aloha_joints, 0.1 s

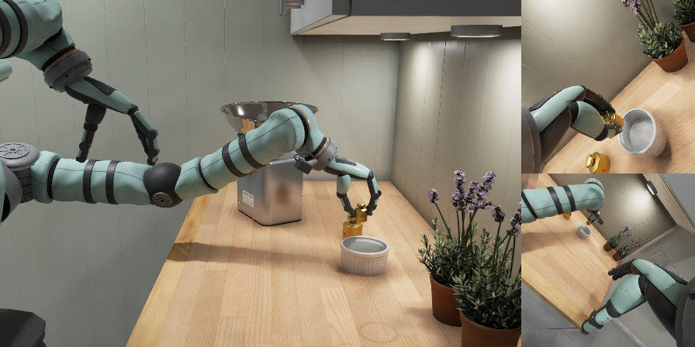R joints 149 60 -79 115 -112 112 -130, 402 -49 261, 0 0 -100, 100 0 0, 81, tips 13 -10 103, 18 89 104, 3 90 105. L joints 94 21 -10 46 41 -91 48, 788 160 114, 20 2 -98, -98 -7 -20, 18, tips 13 -24 104, 18 -54 105, 3 -54 105. Torso joints 156. Camera 613 -750 413, -1 97 -24, 100 1 0
[1.634, 0.374, -0.178, 0.811, 0.713, -1.592, 0.837, 0.22, 0.013, -0.024, 0.104, 0.018, -0.054, 0.105, 0.003, -0.054, 0.105, 2.602, 1.053, -1.378, 1.999, -1.960, 1.957, -2.266, 1.00, 0.013, -0.010, 0.103, 0.018, 0.089, 0.104, 0.003, 0.090, 0.105, 0.156]

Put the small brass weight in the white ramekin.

[1.637, 0.365, -0.207, 0.727, 0.676, -1.468, 0.797, 0.03, 0.014, -0.040, 0.099, 0.017, -0.044, 0.102, 0.004, -0.049, 0.104, 2.602, 1.054, -1.377, 2.000, -1.959, 1.957, -2.265, 1.00, 0.013, -0.010, 0.103, 0.018, 0.089, 0.104, 0.003, 0.090, 0.105, 0.156]
